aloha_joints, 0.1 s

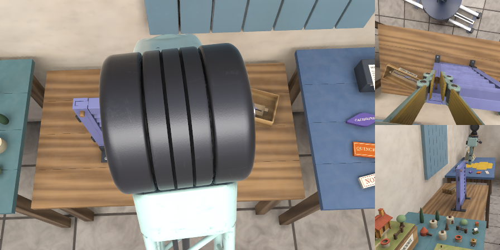R joints 6 25 127 -1 22 6, 642 -65 403, 11 -2 -99, 18 98 0, 14. Torso joints 209. Camera 215 -14 1428, 36 -8 -93, -22 -98 0
[0.102, 0.428, 2.212, -0.022, 0.386, 0.102, 0.08, 0.209]

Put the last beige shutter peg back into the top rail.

[0.102, 0.433, 2.202, -0.024, 0.388, 0.103, 0.00, 0.209]
